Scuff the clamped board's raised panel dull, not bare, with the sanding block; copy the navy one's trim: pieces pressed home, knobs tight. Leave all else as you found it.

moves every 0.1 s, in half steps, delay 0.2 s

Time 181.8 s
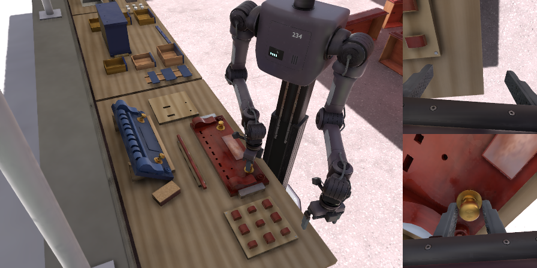C543 R556777491500600500523500597037e543711580 L611767411500600500598500521110e631712499

R499500502500386500500
R502498501500386500500e499502487
R501500503500386500500
R501500503500386500500
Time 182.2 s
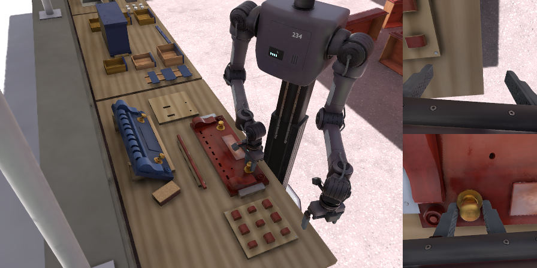C543 R557777491500600500439500579037e541712578 L611767411500600500598500521110e631712499

R499498502500386500500
R501498503501386498500
R501500503501388498500
R501500503500388500500
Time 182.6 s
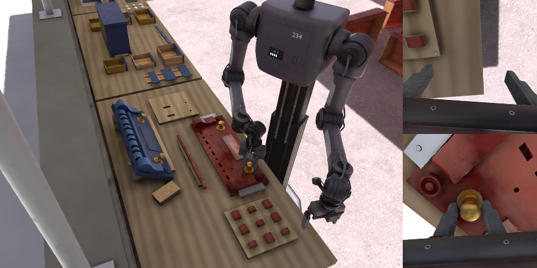C543 R557778491500600500400500503037e539712573 L611767411500600500598500521110e631712499

R501500503500386500500e467492463
R499498502500386500500
R501498503500396500500
R498500503500436500500e473492475
